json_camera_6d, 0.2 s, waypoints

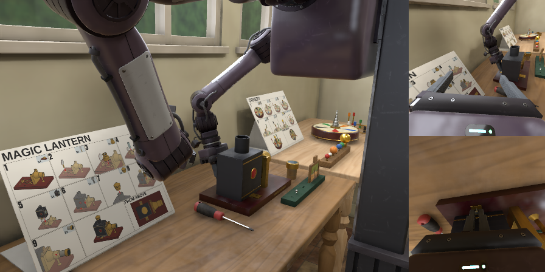R 59 154 1187, 26 97 1, 65 -18 74, 8. L -90 28 841, -2 -6 100, 96 28 3, 110. Base. Camera 1292, 2 -97 -25
{"right": {"position": [0.059, 0.154, 1.187], "rotation": [-0.712, 0.184, 0.678, 0.653, -0.180, 0.735], "gripper": 0.008}, "left": {"position": [-0.090, 0.028, 0.841], "rotation": [0.285, -0.957, -0.049, 0.958, 0.283, 0.034], "gripper": 0.110}, "base": [0.000, 0.000, 0.000]}

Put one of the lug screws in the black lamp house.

{"right": {"position": [0.059, 0.155, 1.188], "rotation": [-0.712, 0.183, 0.678, 0.653, -0.180, 0.735], "gripper": 0.000}, "left": {"position": [-0.091, 0.028, 0.841], "rotation": [0.286, -0.957, -0.049, 0.958, 0.284, 0.034], "gripper": 0.110}, "base": [0.000, 0.000, 0.000]}
